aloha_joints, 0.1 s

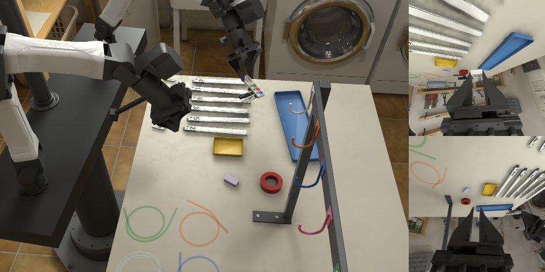R joints 22 1 104 41 92 14, 410 -153 191, 53 17 -83, -16 98 10, 14. L joints 11 33 82 28 65 -34, 563 152 119, 45 -52 -73, 79 62 4, 23. Camera 605 -838 961, -11 65 -75, 99 17 0
[0.189, 0.570, 1.439, 0.497, 1.129, -0.588, 0.30, 0.387, 0.020, 1.818, 0.708, 1.611, 0.244, 0.18]

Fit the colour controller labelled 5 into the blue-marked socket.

[0.141, 0.732, 1.217, 0.548, 1.113, -0.583, 0.17, 0.387, 0.020, 1.818, 0.708, 1.611, 0.244, 0.18]
